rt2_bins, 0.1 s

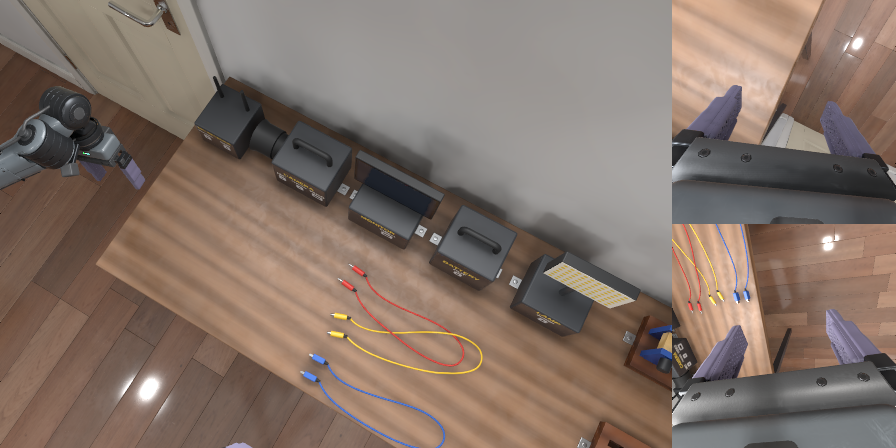R 359 -447 1209, 22 -1 -98, -70 -69 -15, 94. L 252 205 983, 4 -33 -94, -79 57 -23, 94. Base. Camera 559 -374 2110, 9 27 -96, 94 -33 -1

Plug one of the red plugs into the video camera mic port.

0 128 128 128 128 128 128 0 128 128 128 128 128 128 0 129 128 129
